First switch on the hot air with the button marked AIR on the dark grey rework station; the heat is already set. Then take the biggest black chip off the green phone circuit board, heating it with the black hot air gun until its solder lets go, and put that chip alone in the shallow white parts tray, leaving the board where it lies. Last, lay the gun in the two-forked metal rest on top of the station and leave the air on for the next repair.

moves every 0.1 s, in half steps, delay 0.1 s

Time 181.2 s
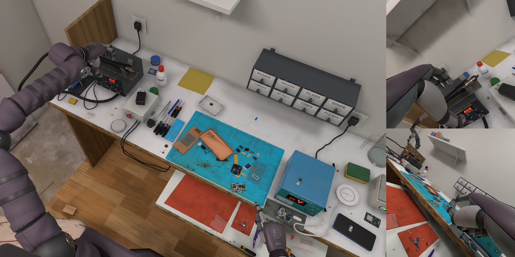C556 R579777329496581558495442581000t535589606i529617640m506532567r491529561l479530556e565718191 L418728476512596525456528415075t515503640i521413641m504414640r488412636l472410621e369682355

L456468410
L462472423
L472480444
L485490470
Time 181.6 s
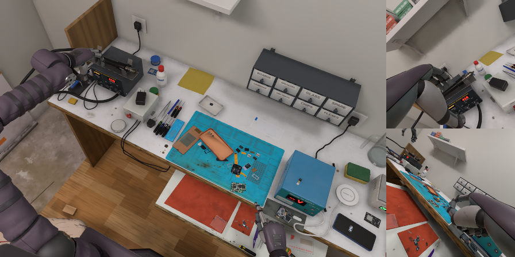C556 R579777329496581558495442581000t535589606i529617640m506532567r491529561l479530556e565718191 L411722462512596525456528415075t515503640i521413641m504414640r488412636l472410621e363671340

hold
hold
hold
hold
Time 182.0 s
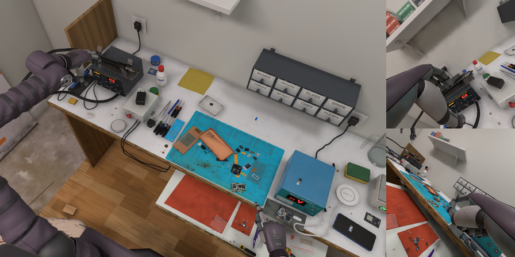C556 R579777329496581558495442581000t535589606i529617640m506532567r491529561l479530556e565718191 L410721459513596525456528414075t515503640i521413641m504414640r488412636l472410621e362669336

hold
hold
hold
hold
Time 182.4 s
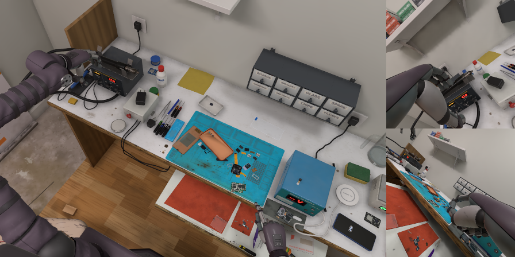C556 R579777329496581558495442581000t535589606i529617640m506532567r491529561l479530556e566718191 L410721459513596524456528414075t515503640i521413641m504414640r488412636l472410621e362669336

hold
hold
hold
hold
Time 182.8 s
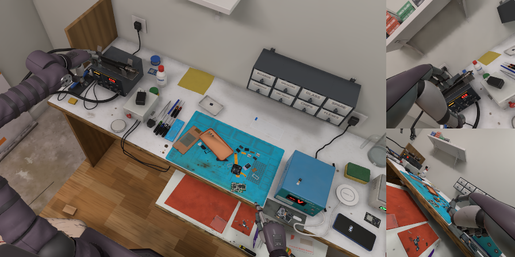C556 R579777329496581558495442581000t535589606i529617640m506532567r491529561l479530556e566718191 L410721459513596524456528414075t515503640i521413641m504414640r488412636l472410621e362669336

done
